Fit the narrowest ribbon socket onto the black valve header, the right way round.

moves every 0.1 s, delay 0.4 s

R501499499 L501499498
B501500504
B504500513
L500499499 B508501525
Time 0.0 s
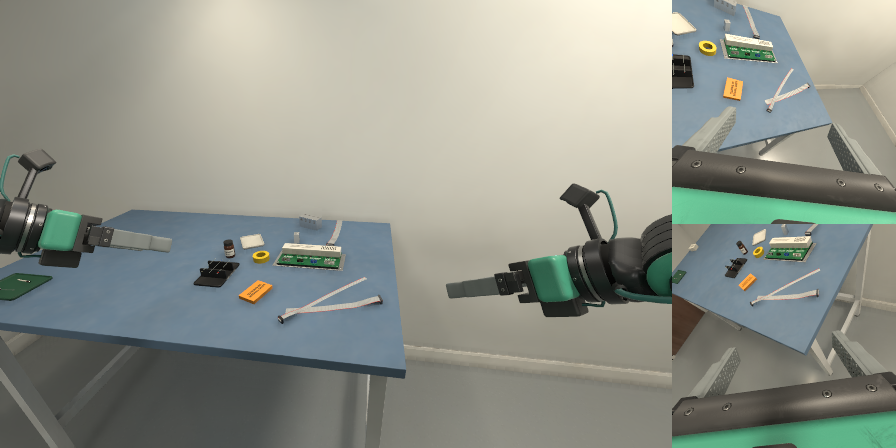C524 R554566336447560560584526548110e639595263 L427555349562551560578471444110e358607285

R500500499 B511501538
B515501550
B518502558
B520502566
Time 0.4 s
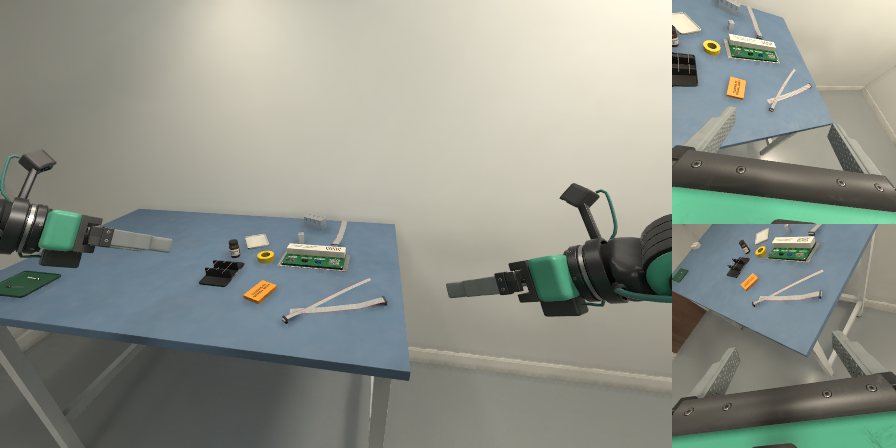C524 R554566336447560560584526548110e639595262 L427555349562551560578471444110e359607286

B521502571
B522502575
B522503576
R500499499 B522503574
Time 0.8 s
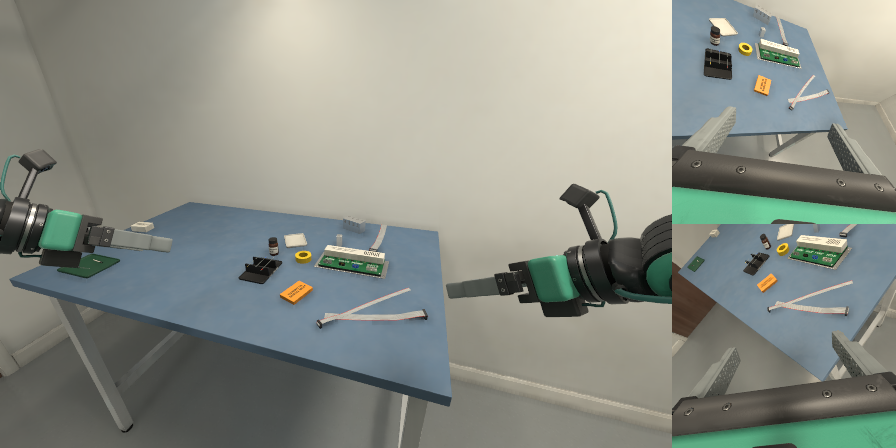C524 R554566336447560560584526548110e640595259 L427555350562551560578471444110e359607287

B521503571
B519502563
B517501555
B513501545
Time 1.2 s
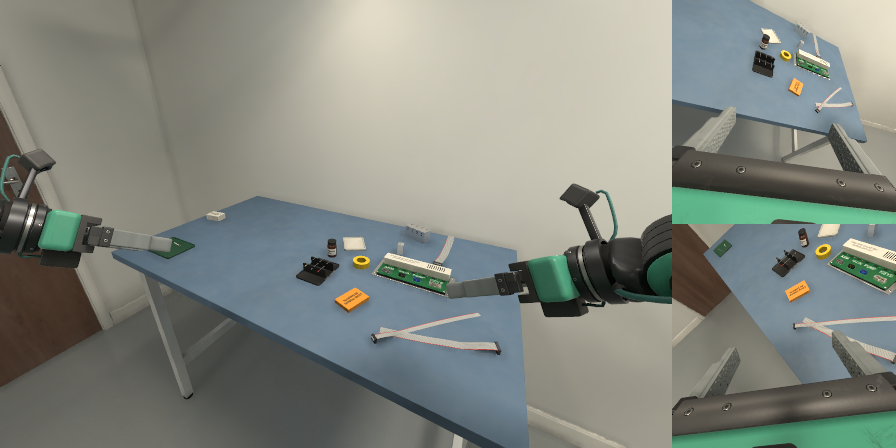C524 R554566336447560560584526548110e640595258 L427555349562551560578471444110e360607288

B510501534
B506501521
B503500509
hold
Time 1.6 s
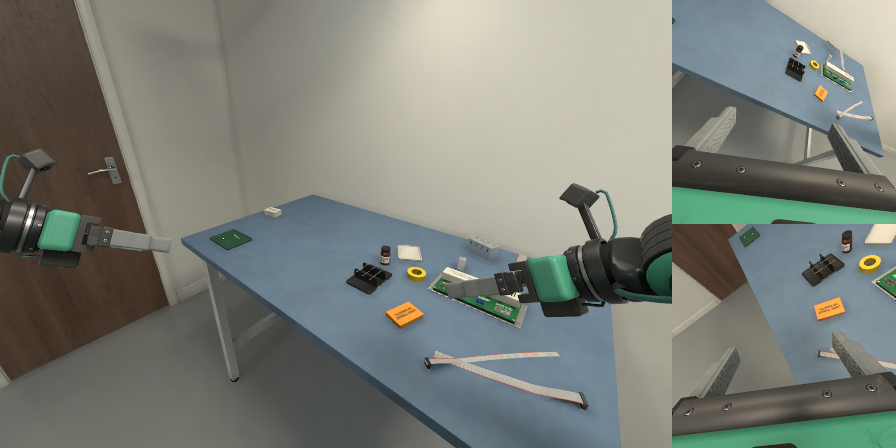C524 R554566336447560560584526548110e640595260 L427556349562551560578471444110e359607286

hold
hold
hold
hold
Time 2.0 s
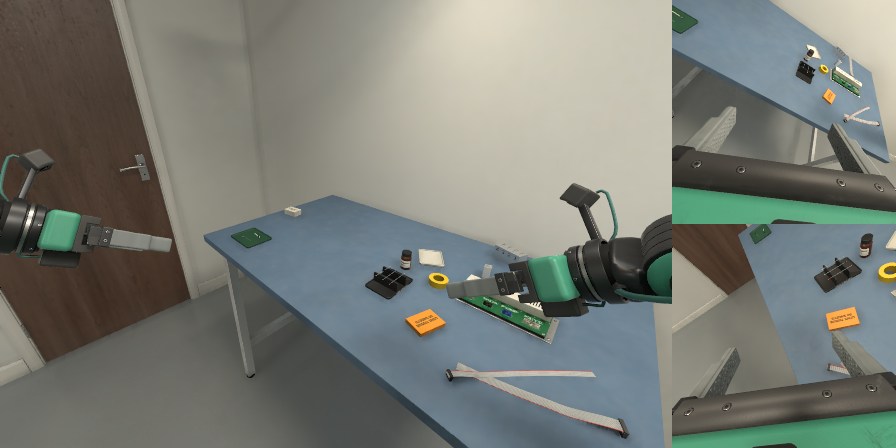C524 R554566336447560560584526548110e639595263 L427556349562551560578471444110e359607284

Re511484492
Re519470485
Re520465482
Re517464483
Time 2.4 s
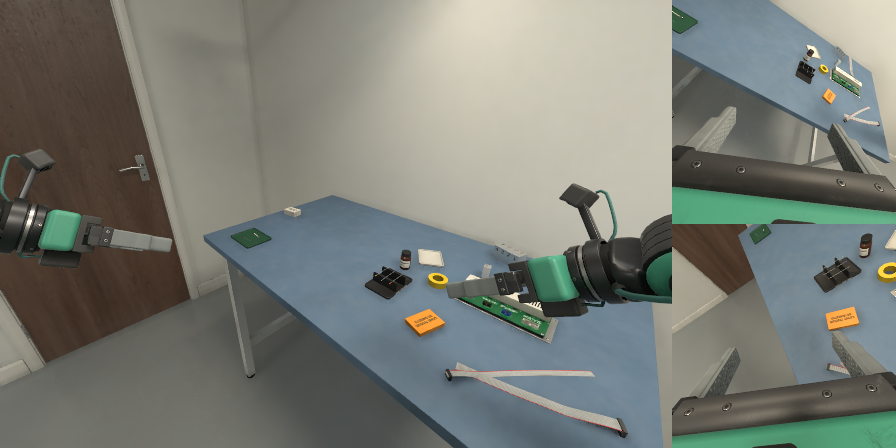C524 R554566336447560560584526548110e639595263 L427555349562551560578471444110e358607285

Re516466483
Re513466484
R501499498e510465485
R501499498e508465485 Le500500500
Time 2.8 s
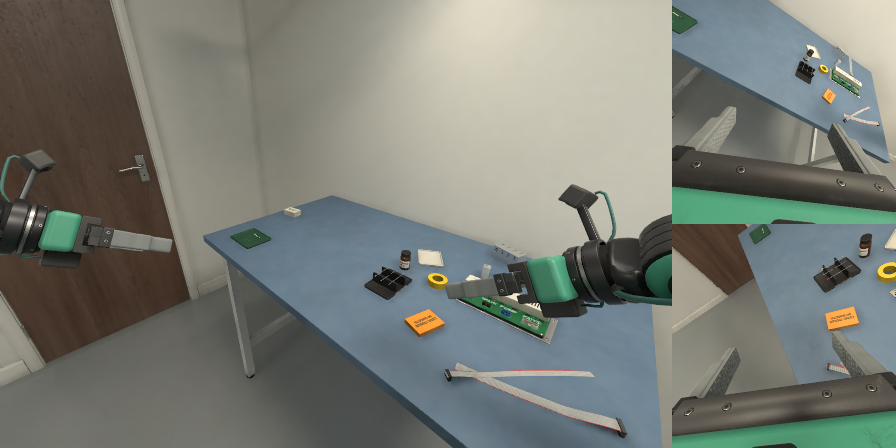C524 R554566336447560560584525548110e645585258 L427556349562551560578471444110e358607285

Re506467486
Re504467487
Re502467488
Re501468488
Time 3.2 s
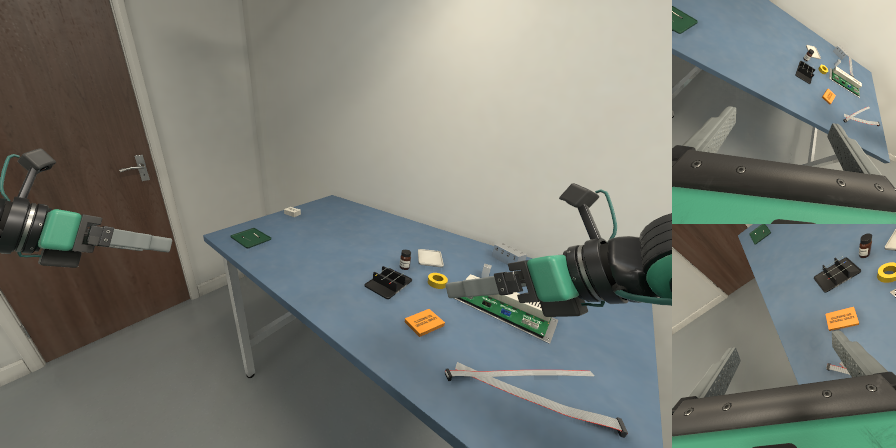C524 R554566336447560560584526548110e651569251 L427555349562551560578471444110e358607285

R501499498e499469489
Re499480493
hold
hold
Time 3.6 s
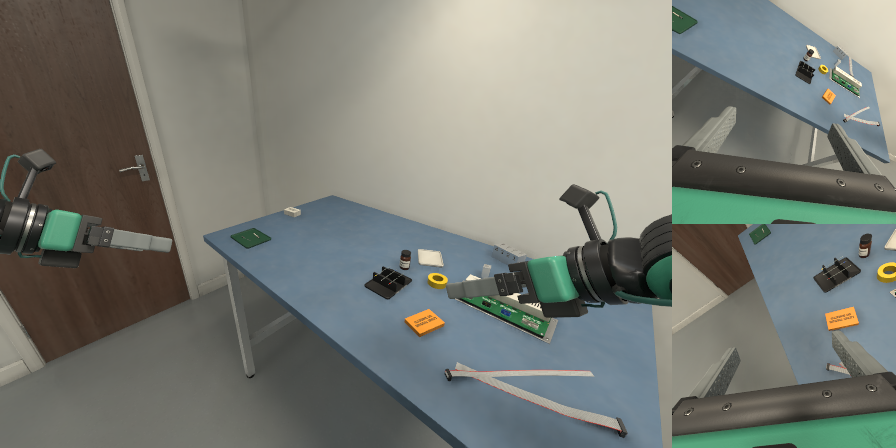C524 R554566336447560560584526548110e653555245 L427555349562551560578471444110e358607285

hold
R502504500501496499460
R504510501502491499460
R507517503503487499460
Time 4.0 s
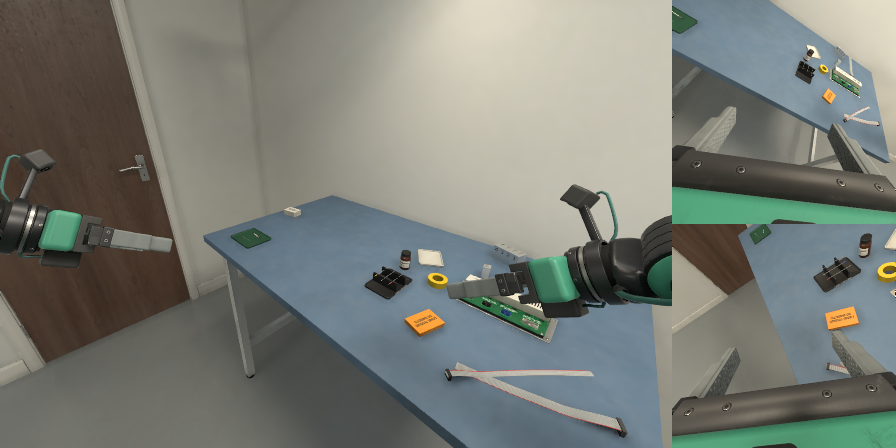C524 R554566336447560560584526548110e652546242 L427556349562551560578471444110e358607285

R509521504504484498460
R509523505504483498465
R509523504504482498500
R509523504504482498500
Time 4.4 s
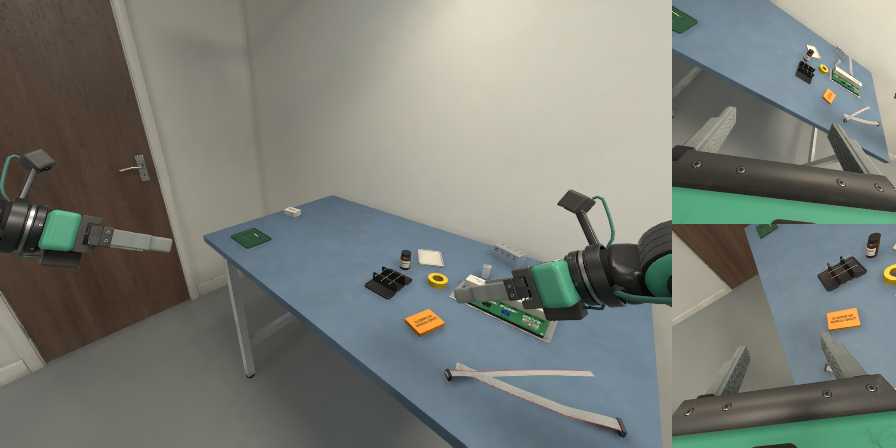C524 R555569337442559556579524556074e653549242 L427556349562551560578471444110e358607285

R509523504504482498500
R509523504504482498500
R510524504504482498500
R510523504504482498500
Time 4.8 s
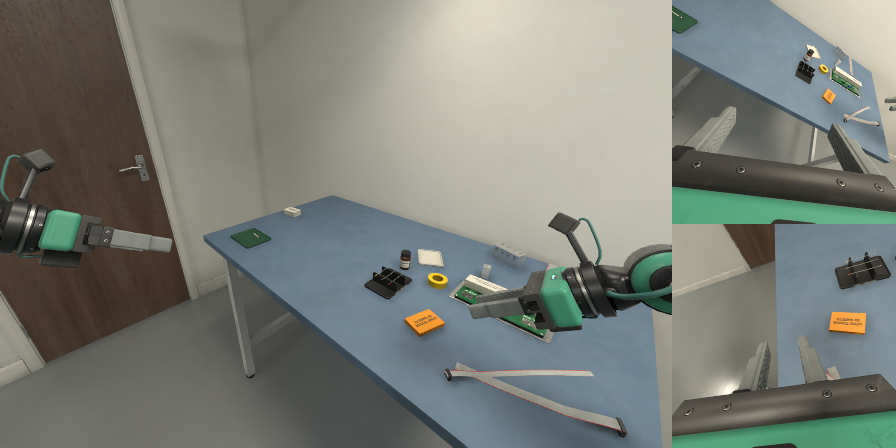C524 R558578339432558545565519574034e654560243 L427555349562551560578471444110e358607285

R510523504505482498500
R510524503504482497500e492514514
R510523503504483497500e491510516
R510522504504483498500e490509517
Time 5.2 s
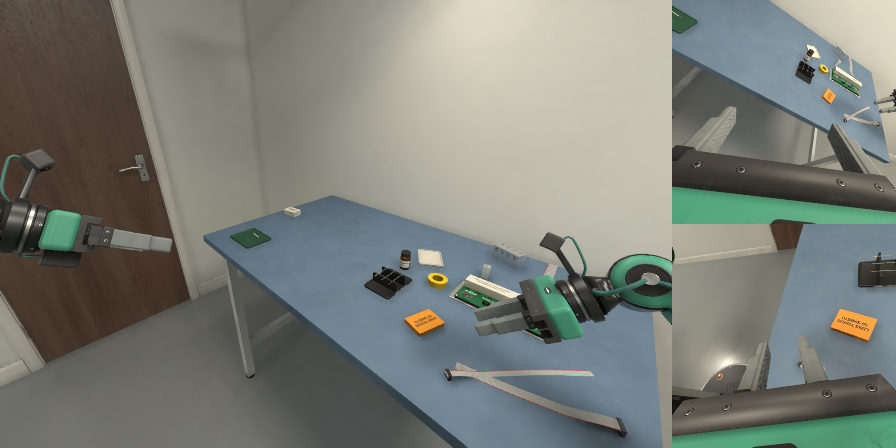C524 R563590341423558526540512591034e652571247 L427555349562551560578471444110e358607285

R511523504504483498500e489511517
R509519503503486498500
R506513501502489498500
R503507500
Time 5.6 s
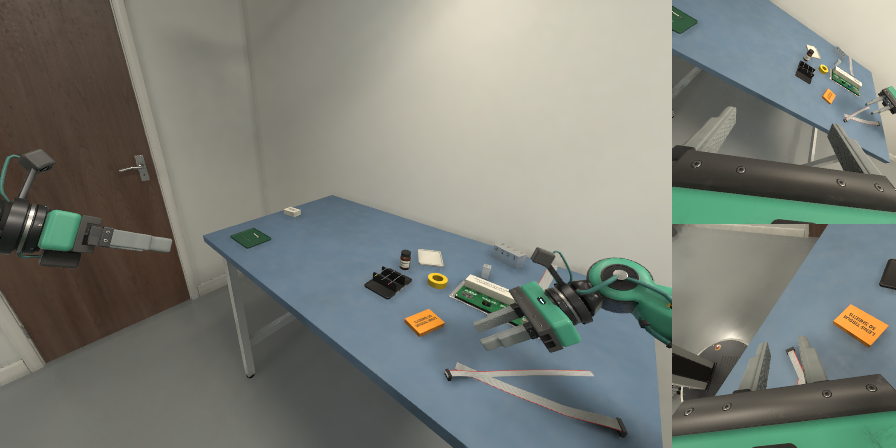C524 R567600343420560509514505599034e649577253 L427555349562551560578471444110e358607285

R501502499
R501499498501500500500
hold
hold
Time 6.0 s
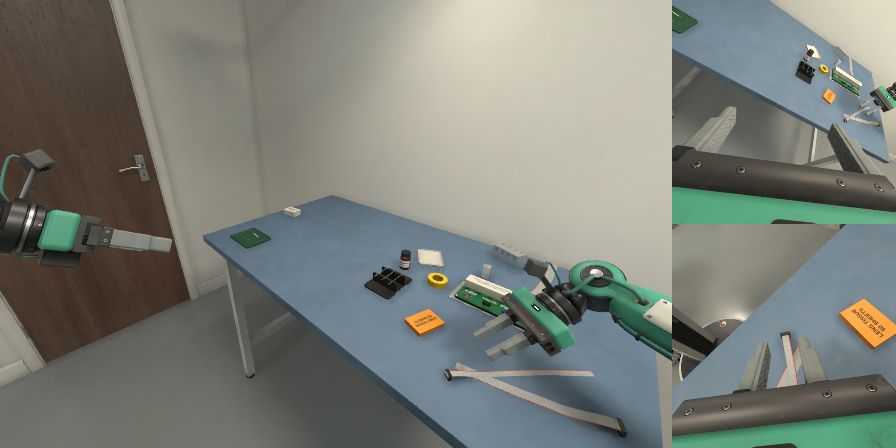C524 R571608345421561495494501600034e645581259 L427555349562551560578471444110e358607285

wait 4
R500498499
hold
hold
R501499498
R498501498
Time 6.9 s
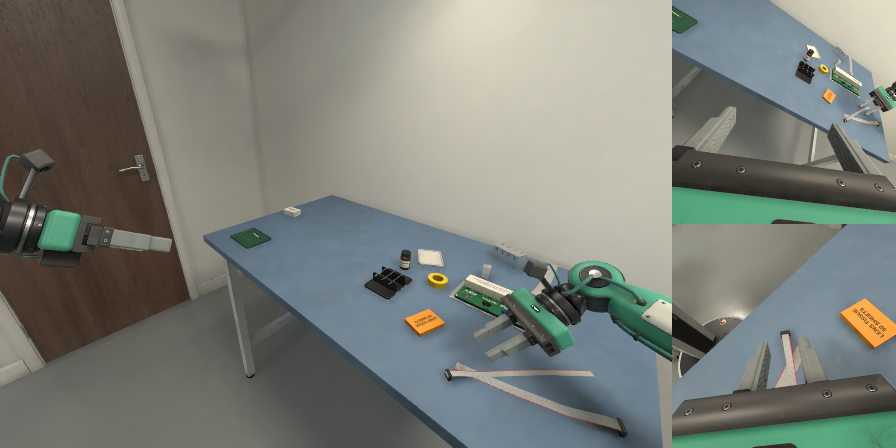C524 R571608345421561495494500600034e645581260 L427555349562551560578471444110e358607285

R494504498
R485510497
R476517496500499500500
R472520496
R474520497500499500500
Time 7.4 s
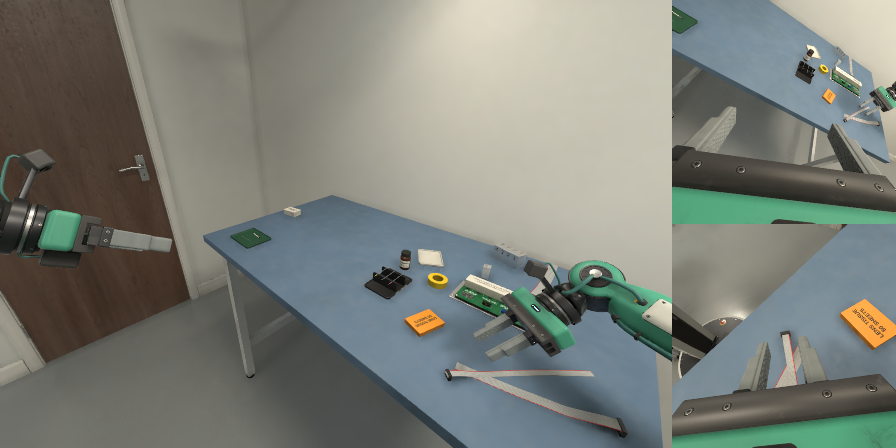C524 R570608345421561496494500600034e645581260 L427555349562551560578471444110e358607285

R481516497
R490513498
R497508498
hold
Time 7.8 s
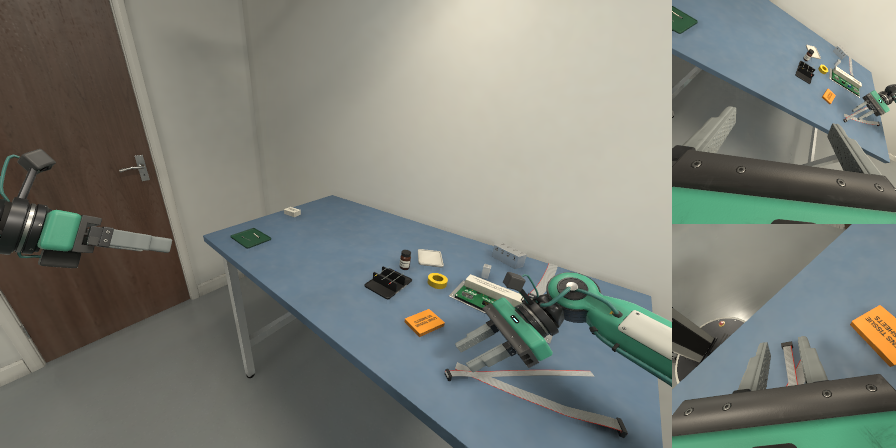C524 R561615344421561495493500600034e643585262 L427555349562551560578471444110e358607285

hold
hold
R501502500
R501506500500501500500
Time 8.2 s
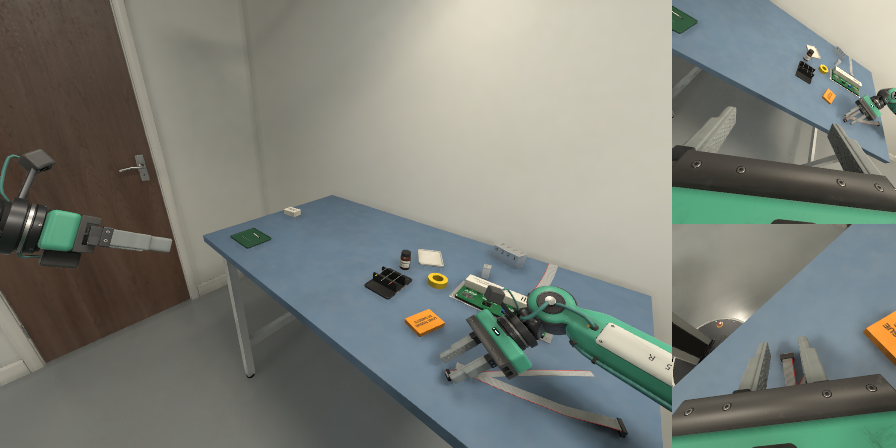C524 R556621343421562494493500600034e641588263 L427556349562551560578471444110e358607285

R501507500
R501505499500501500500
R500505499
R500505499
R501504499
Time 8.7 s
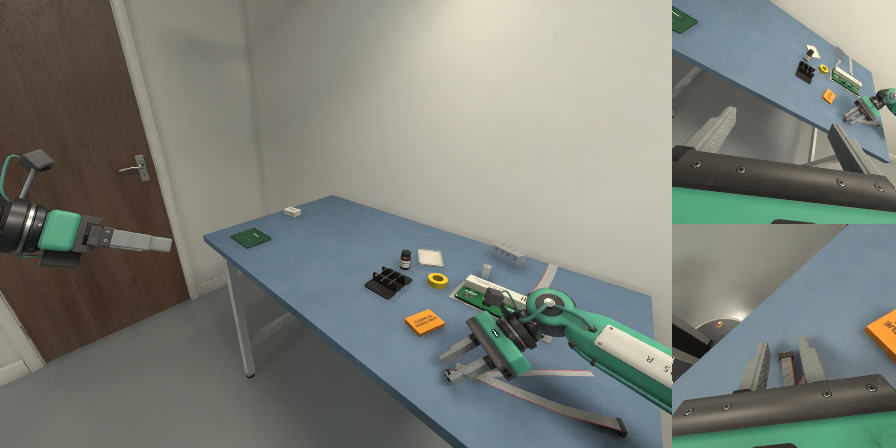C524 R556622344421561495493500600034e641589263 L427555349562551560578471444110e358607285

R501503499
R501502498
hold
hold
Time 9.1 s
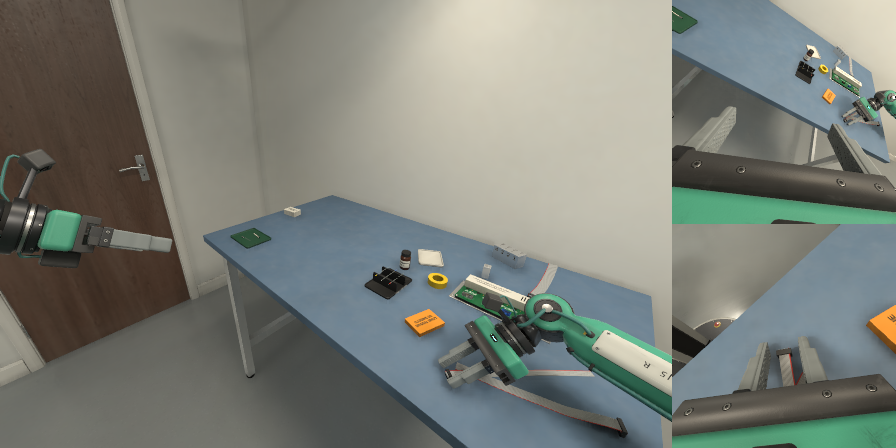C524 R556625344421561495494500600034e640590263 L427555349562551560578471444110e358607285

R501500499
R501497498
R500494498
R500492499
R500494499
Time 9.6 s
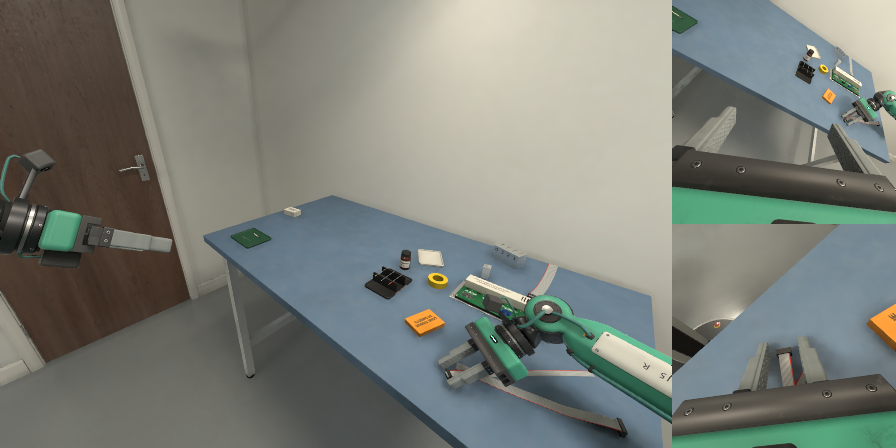C524 R556625344421561495494500600033e641591263 L427556349562551560578471444110e358607285

hold
hold
R501499499500500500466
hold
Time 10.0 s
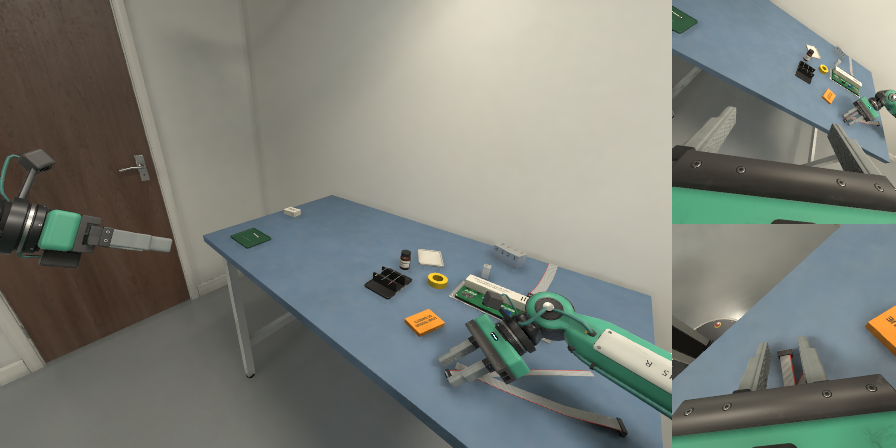C524 R556623344421562495494500600034e641590263 L427555349562551560578471444110e358607285

hold
hold
hold
hold
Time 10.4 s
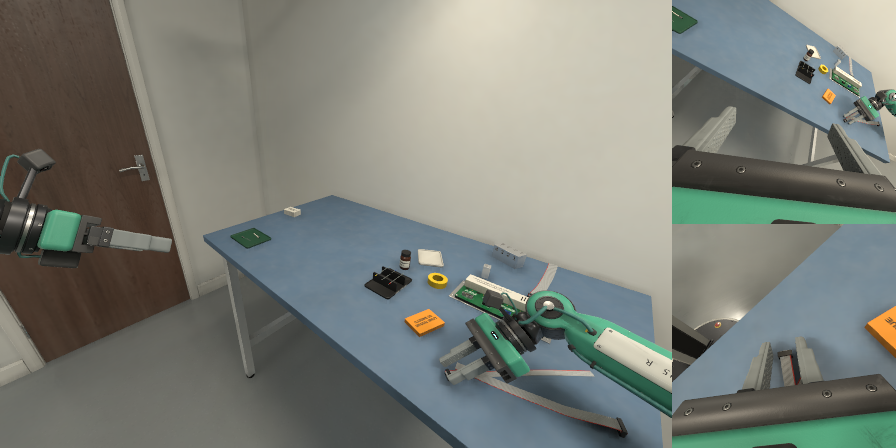C524 R556623344421562495494501600018e641590263 L427555349562551560578471444110e358607285

R500493499e501494501
R501486499500501500500
R502478500500507500500
R503473502501513500500
R505470503501517500500
R506469503500518501500
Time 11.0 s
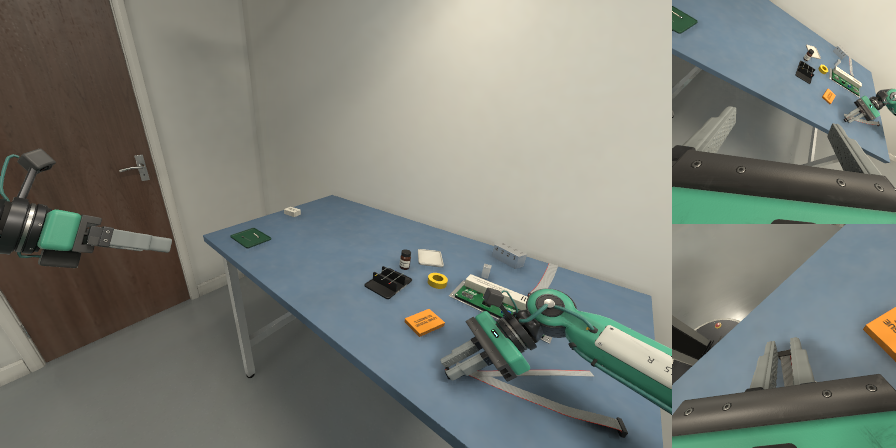C524 R556621344421562495495500600016e641588263 L427555349562551560578471444110e358607285

R506470503500518501500
R506470504500519500500
R506470504500519500500
R507470503500519500500e508475488
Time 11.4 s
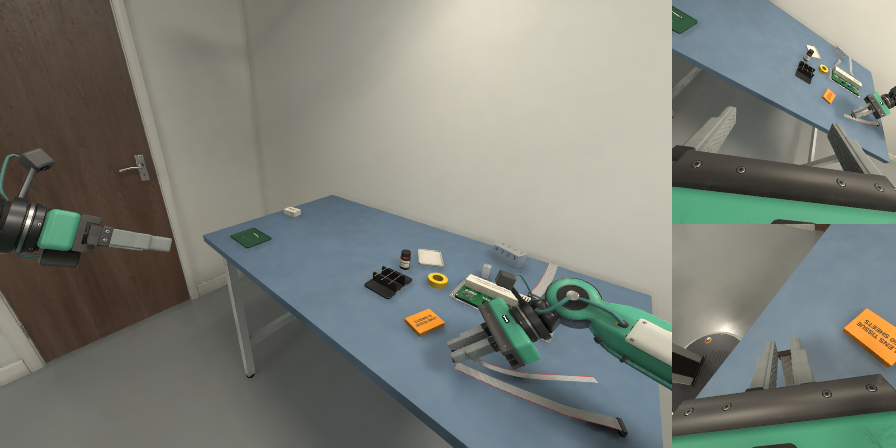C524 R557610345422562512515500599016e645582259 L427555349562551560578471444110e358607285

R506471502501518501500e506474490
R505471503501518500500
R505473503500518500500
R504473503500519500500
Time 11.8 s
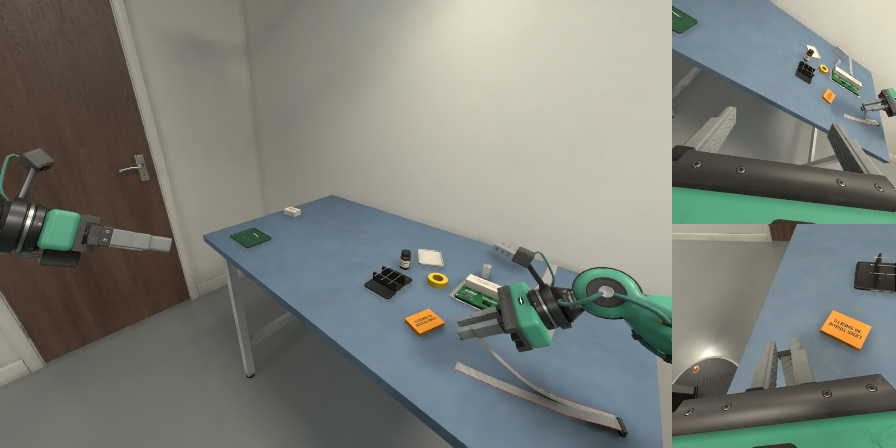C524 R560597347429562533542501591016e650574253 L427555349562551560578471444110e358607285

R503475503500519500500
R503475503500519500500
R502478503500519500500
R502480502500519500500
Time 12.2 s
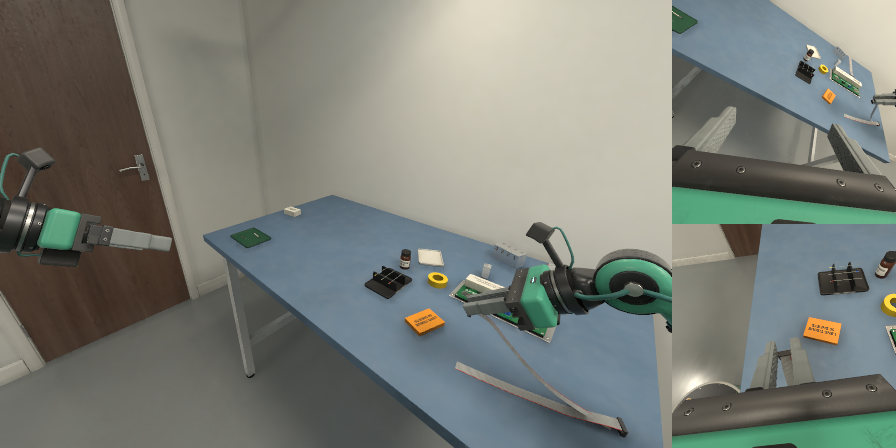C524 R562585349440562551565500576016e652562249 L427555349562551560578471444110e358607285

R501481502500518500500
R501482502500518500500
R500483502500519500500
R500483502500519500500
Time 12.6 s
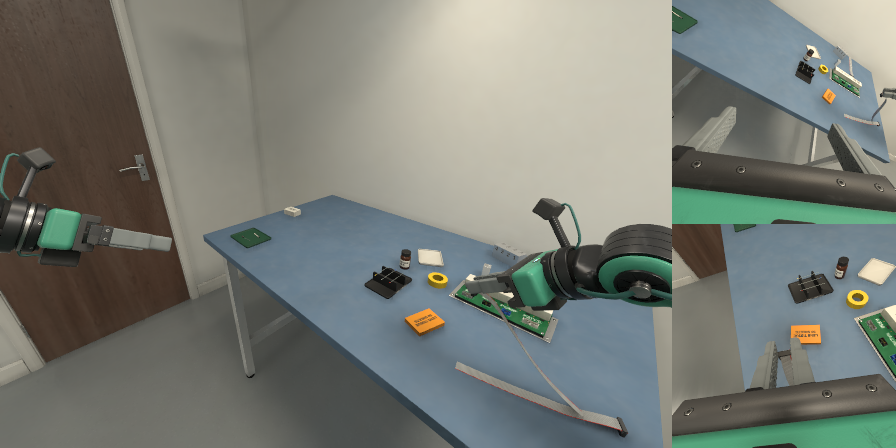C524 R563575351458562566584500554016e651551248 L427555349562551560578471444110e358607285

R499483502500519500500e486478515
R499484502500519500500e484477516
R500486502500519500500
R501488502500519500500
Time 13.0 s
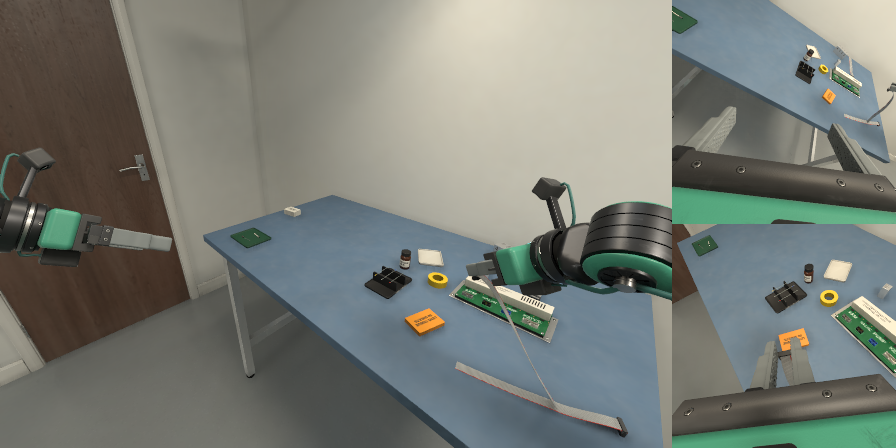C524 R563567353478562576596500528016e647543252 L427555349562551560578471444110e358607285

R502491503500519500500
R503494503500519500500
R504497504500519500500
R505499505501518500500e478487517
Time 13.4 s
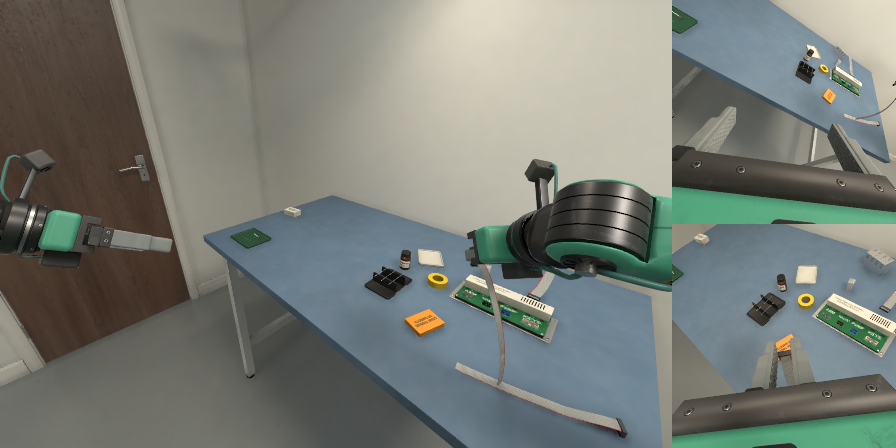C524 R563562354500562579600500500016e641535259 L427556349562551560578471444110e358607285

R506503505501518500500
R508506506500517500500
R512515511500514500500
R515524516500511500500
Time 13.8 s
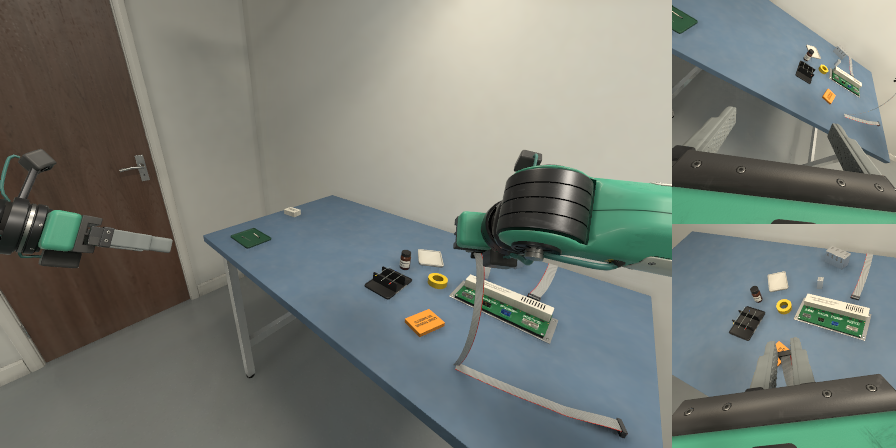C524 R564560356522562575596500472016e633529266 L427556349562551560578471444110e358607285

R519533519500509500500
R521539521500508500500
R523543521500508500500e497522513
R523543521500507500500e497522512
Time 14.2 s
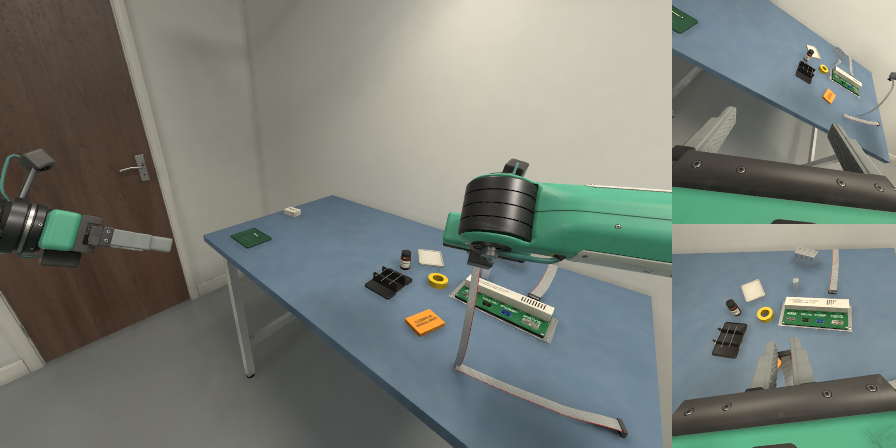C524 R568565361539562568587500450016e626527273 L427555349562551560578471444110e359607285

R522543520501506500500e497525512
R522544520501506500500e496528513
R522544519500506500500e495526512
R522543519500506500500
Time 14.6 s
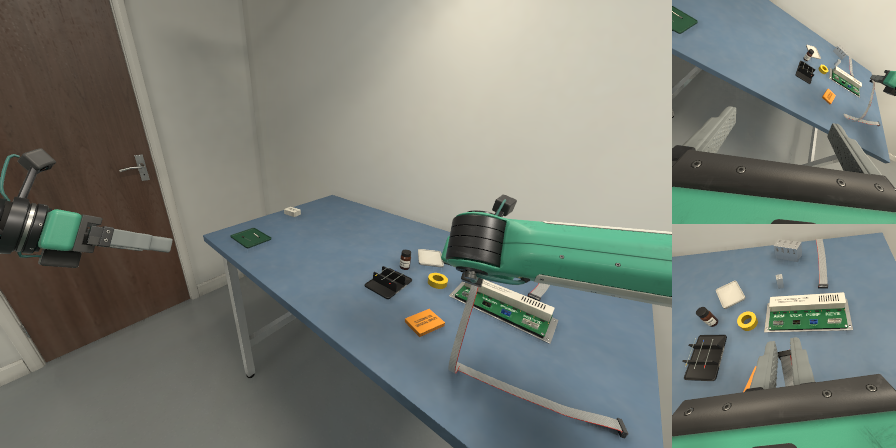C524 R577582371548562562580500439016e624536279 L427555349562551560578471444110e358607285

R519536517501505500500
R516529514501504500500
R511519509
R507512506
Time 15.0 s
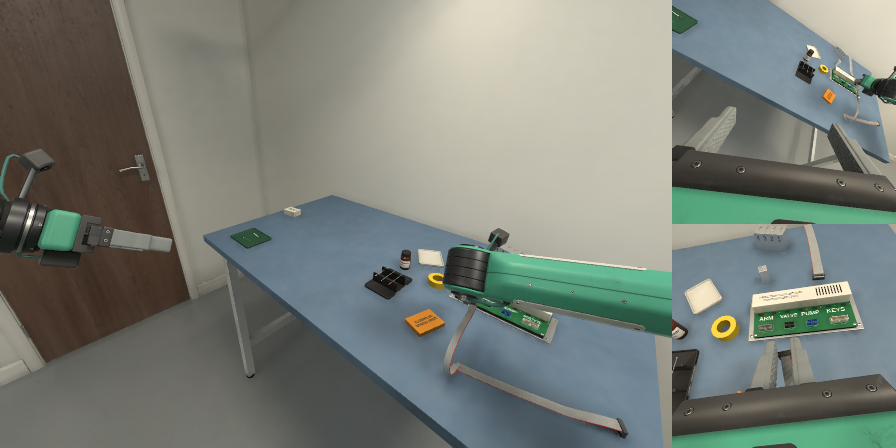C524 R587602380554562557573500432016e622547284 L427555349562551560578471444110e358607285

R504506502500500500500
hold
hold
hold
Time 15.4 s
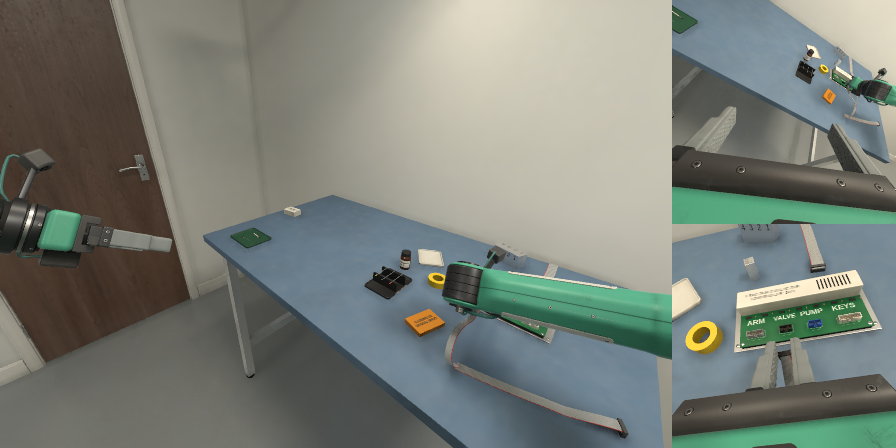C524 R593614386556561555570500428016e620555287 L427555349562551560578471444110e358607285

R504498501
R507499505
R512500509
R515500512
R516500512
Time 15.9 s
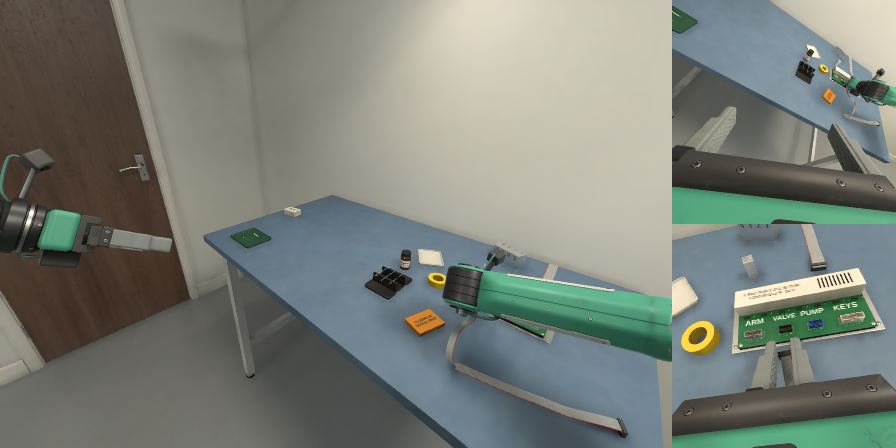C524 R593615386556561555570500428016e620556287 L427555349562551560578471444110e358607285

R515500511500499500500
R511501508
R507503504
hold
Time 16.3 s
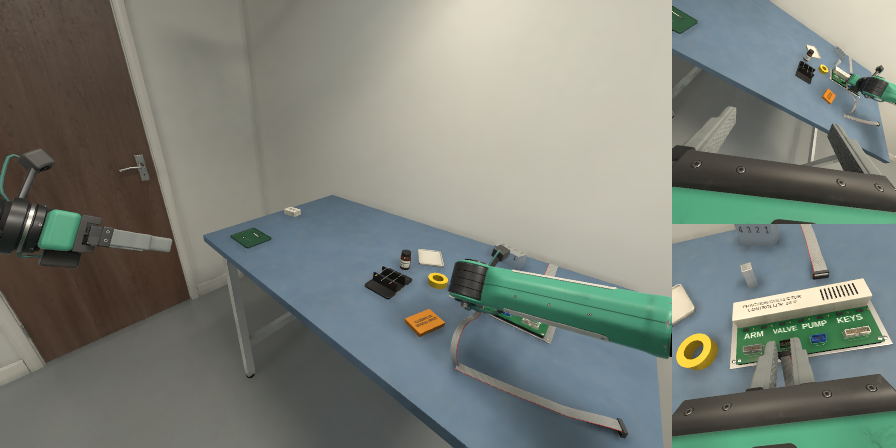C524 R599615391557562555570500428016e620557287 L427555349562551560578471444110e358607285

hold
hold
R501501499
R500503499
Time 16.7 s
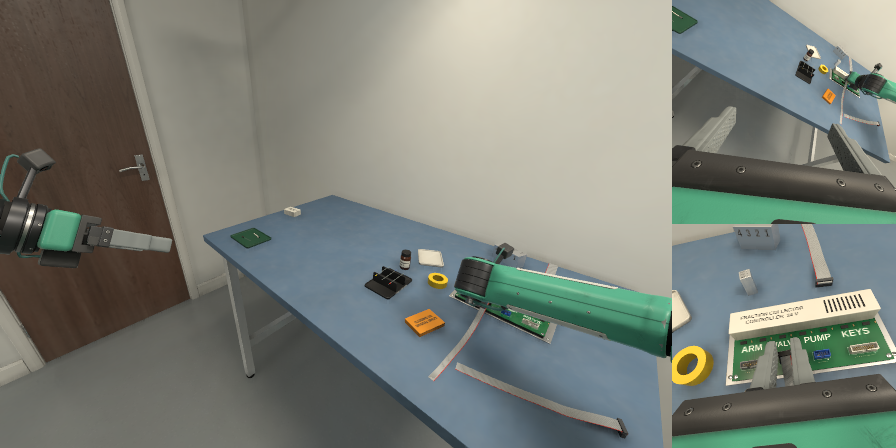C524 R603617395556562555570500429016e620559288 L427555349562551560578471444110e358607285

R500504498
R501503498e497501503
R501504498e497499502
R501505499e497501502
R501508499e498506502
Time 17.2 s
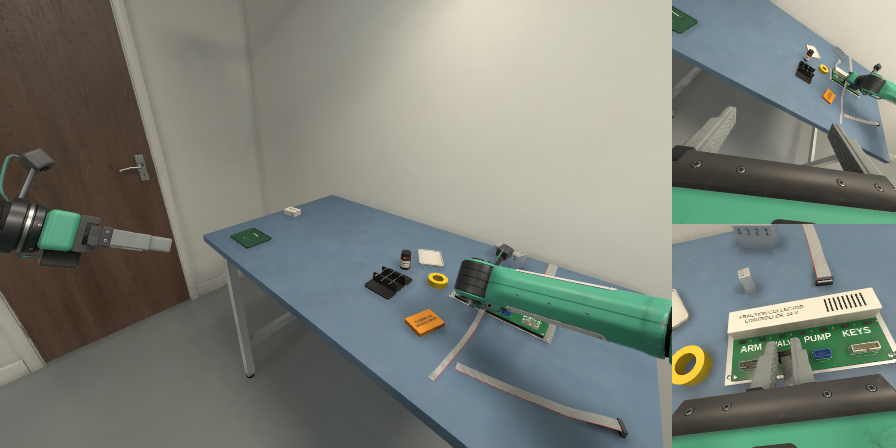C524 R603617395556562555570500429016e620560288 L427555349562551560578471444110e358607285

R501511499
R501514499
R501516499
hold
